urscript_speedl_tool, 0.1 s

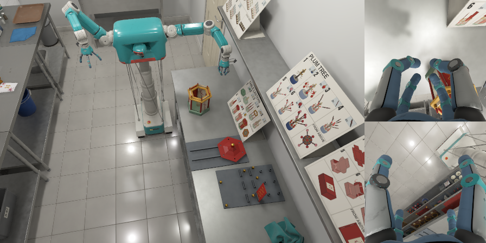R -693 1167 1422, 0 100 0, 98 0 18, 126, tips 0 -73 123, 72 0 123, 0 72 123, -72 0 123. L 343 1347 1480, 1 99 -13, 80 -9 -60, 26, tips 0 20 123, 20 0 123, 0 -20 123, -20 0 123. Base. Camera 2451, 0 81 59, 100 0 0

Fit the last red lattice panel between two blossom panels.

speedl(in_tool([0.007, 0.000, -0.001, 0.00, 0.00, 0.00]), a=5) # right
rq_move(0) # right
set_thumb([0.000, 0.000, 0.000]) # right
set_index([0.000, 0.000, 0.000]) # right
set_middle([0.000, 0.000, 0.000]) # right
set_ring([0.000, 0.000, 0.000]) # right
speedl(in_tool([0.003, -0.004, -0.003, 0.00, 0.00, 0.00]), a=5) # left
rq_move(202) # left
set_thumb([0.000, 0.000, 0.000]) # left
set_index([0.000, 0.000, 0.000]) # left
set_middle([0.000, 0.000, 0.000]) # left
set_ring([0.000, 0.000, 0.000]) # left
set_base([0.028, 0.000, 0.00])
